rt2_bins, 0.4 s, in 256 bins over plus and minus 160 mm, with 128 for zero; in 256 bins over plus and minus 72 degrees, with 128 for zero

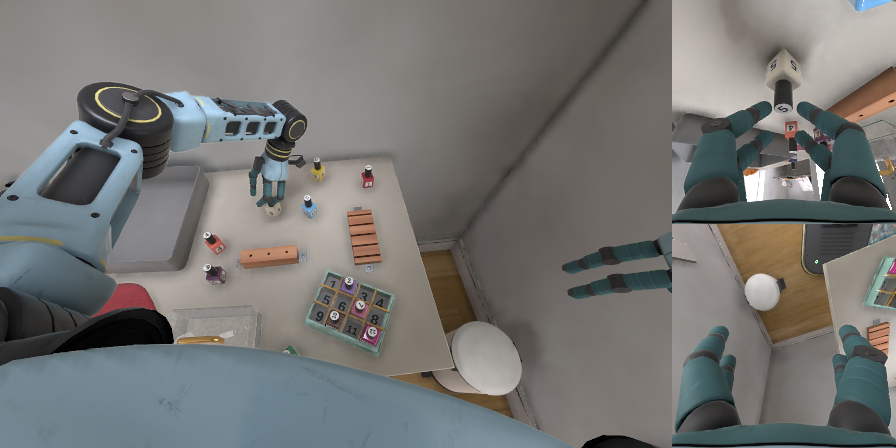R 317 -366 293, 0 0 -100, 0 100 0, 112, tips 19 -66 131, 19 66 131, -19 66 131, -19 -66 131. L 494 290 89, -36 35 -86, -70 -72 0, 25, tips 19 21 131, 19 -20 131, -19 -20 131, -19 20 131. Base. Camera 120 -12 645, 51 14 -85, 23 -97 -2

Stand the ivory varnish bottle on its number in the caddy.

0 128 128 128 128 128 128 0 128 128 128 128 128 128 128 128 128 128 128 128 129 128 126 128 128 128 250 128 121 126 128 136 126 128 135 126 128 120 126 128 128 128
